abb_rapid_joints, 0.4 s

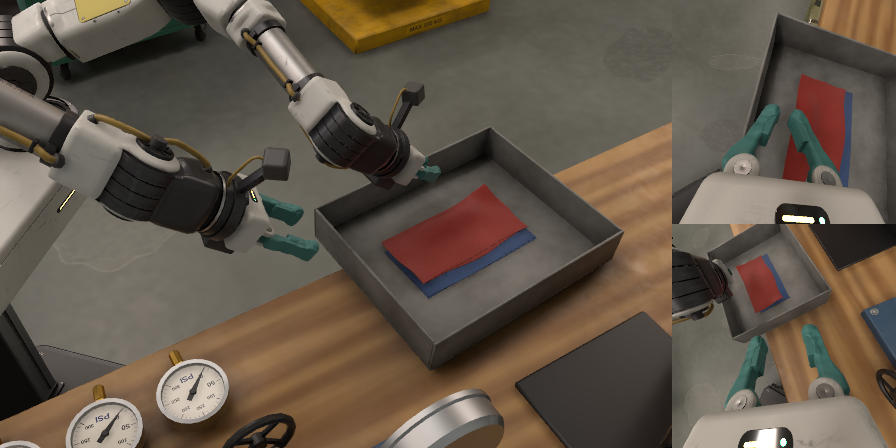R joints -45 12 -33 113 -109 -23 -80, 534 -5 193, 62 43 -65, 57 -82 0, 40. L joints 36 68 68 82 66 -77 101, 640 253 84, 48 56 -67, 76 -65 0, 10. Torso joints 634. Camera 710 -485 757, -18 65 -73, 96 26 0
T_ROB_R: MoveAbsJ [-45.1,12.0,-33.5,113.2,-109.1,-22.6,-79.7], vmax, fine, tool0;
T_ROB_R: g_MoveTo 39.6;
T_ROB_L: MoveAbsJ [36.1,68.4,68.1,81.7,66.2,-76.6,100.6], vmax, fine, tool0;
T_ROB_L: g_MoveTo 10.2;
Set_torso [634.2];

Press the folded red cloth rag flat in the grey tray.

T_ROB_L: MoveAbsJ [24.6,79.4,64.6,49.7,65.8,-66.8,84.9], vmax, fine, tool0;
T_ROB_L: g_MoveTo 0.0;
